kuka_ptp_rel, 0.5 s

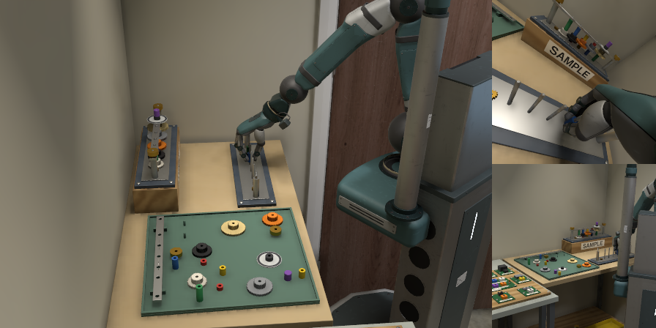R joints -36 2 137 4 0, 395 262 840, 0 0 -100, 81 59 0, 6, tips 15 36 124, 24 56 125, 6 57 125. Torso joints 470. Base. Camera -689 1231 1641, 65 -57 -49, -66 -75 0

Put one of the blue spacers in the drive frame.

PTP_REL {A1 0.05, A2 1.05, A3 0.39, A4 -1.29, A5 -0.04}
GRIP(14.9)
SET_thumb({thumb_x -0.8, thumb_y -11.6, thumb_z 2.4})
SET_index({index_x 0.6, index_y 8.5, index_z 0.8})
SET_middle({middle_x 0.1, middle_y 8.5, middle_z 1.9})
